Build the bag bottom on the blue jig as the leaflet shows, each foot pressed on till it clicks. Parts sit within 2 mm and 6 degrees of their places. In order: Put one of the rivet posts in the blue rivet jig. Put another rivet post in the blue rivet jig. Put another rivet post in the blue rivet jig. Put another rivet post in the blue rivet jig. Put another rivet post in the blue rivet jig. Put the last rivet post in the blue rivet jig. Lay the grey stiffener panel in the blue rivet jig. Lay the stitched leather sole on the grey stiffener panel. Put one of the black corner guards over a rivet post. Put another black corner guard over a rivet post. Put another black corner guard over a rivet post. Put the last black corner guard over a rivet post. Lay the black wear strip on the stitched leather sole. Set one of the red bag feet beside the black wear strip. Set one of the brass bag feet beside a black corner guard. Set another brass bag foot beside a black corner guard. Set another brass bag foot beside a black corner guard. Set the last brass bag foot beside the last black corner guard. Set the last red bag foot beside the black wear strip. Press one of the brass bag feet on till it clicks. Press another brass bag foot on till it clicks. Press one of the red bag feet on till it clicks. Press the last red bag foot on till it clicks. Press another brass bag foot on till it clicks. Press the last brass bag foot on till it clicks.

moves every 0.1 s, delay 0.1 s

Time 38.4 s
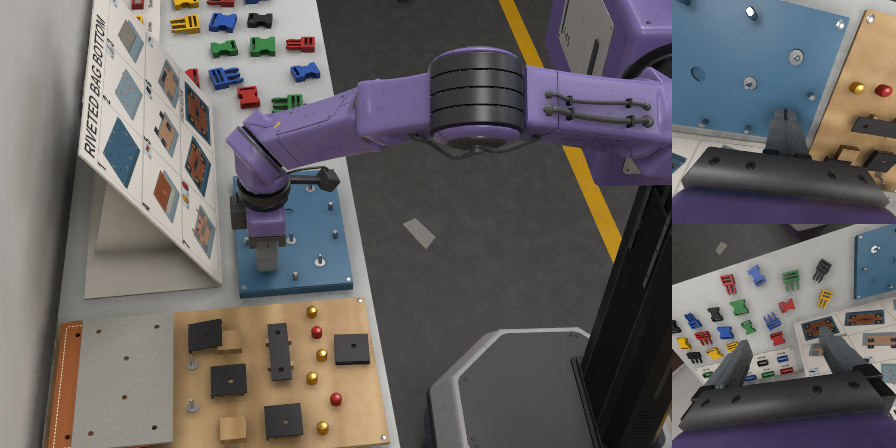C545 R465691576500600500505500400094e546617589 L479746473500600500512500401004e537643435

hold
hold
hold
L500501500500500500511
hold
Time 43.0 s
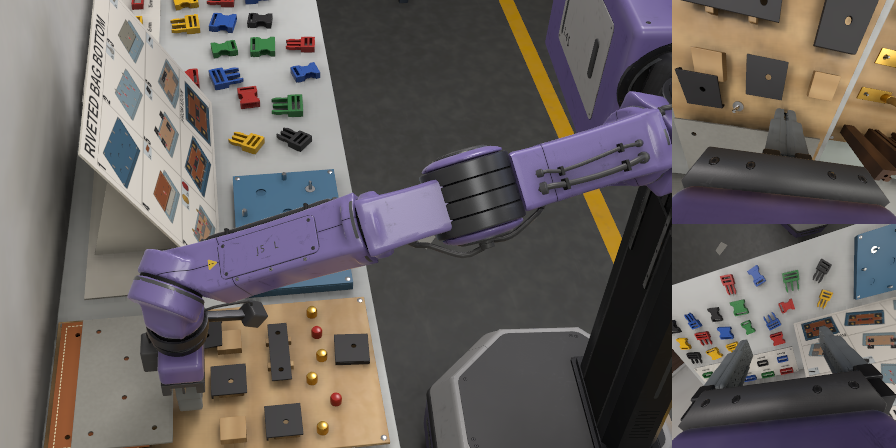C545 R465691576500600500505500400094e546617589 L458745415499600500512500401004e538663423

L518479553500500502500e511462492
L520488560500500502500
L521496563500500503500
L520499564500500503500
L521500564500500503500e499479517
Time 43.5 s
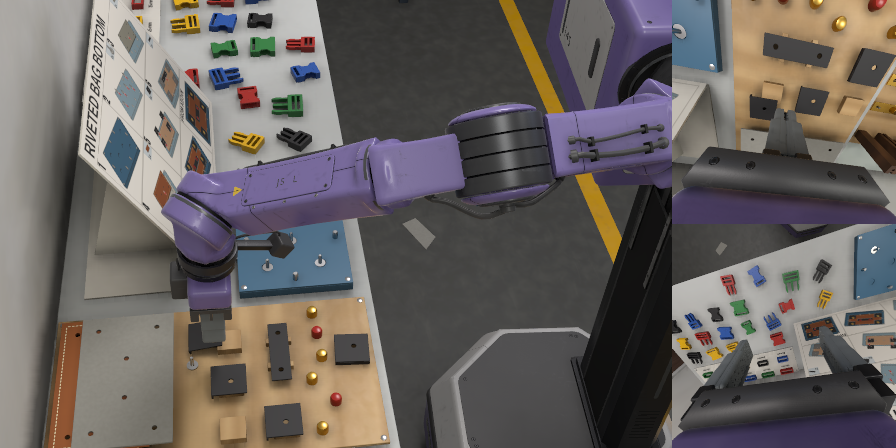C545 R465690576500600500505500400094e546616589 L465737437496600499513499401004e542647421

L521500564500500503500e498481521
L521500564e497484524
L521500564500500503500e496484529
L521499564500500503500
L521500563500500503500
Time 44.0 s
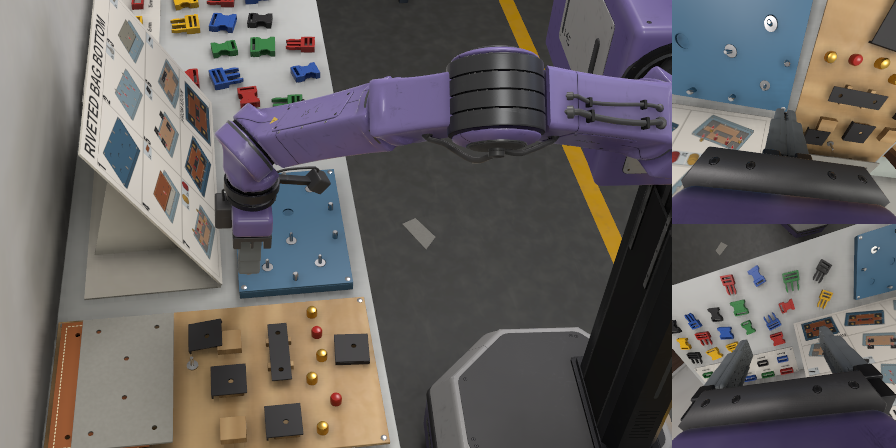C545 R465690576500600500505500400094e546616589 L475737469490600498513499401004e541636434

L520500562500501503500
L519502558e497493537
L516503550500500502500e498497532
L513506540501500502500
L508508526
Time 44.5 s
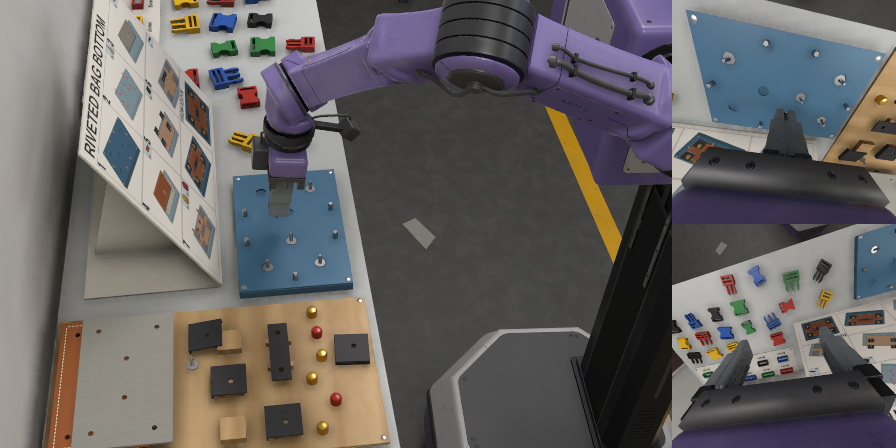C545 R465690576500600500505500400094e546616589 L483737493487599498512499401004e539633448

L505508514
L502506505500500500500
hold
hold
hold
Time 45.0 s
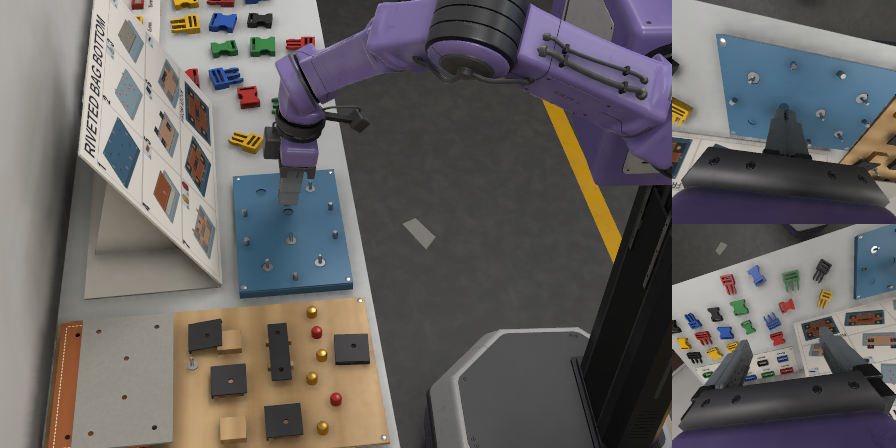C545 R465690576500600500505500400094e546617589 L485740501486599498512500401004e538634454

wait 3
L500507500
L501514501
L501516501
L501511500
L501505500
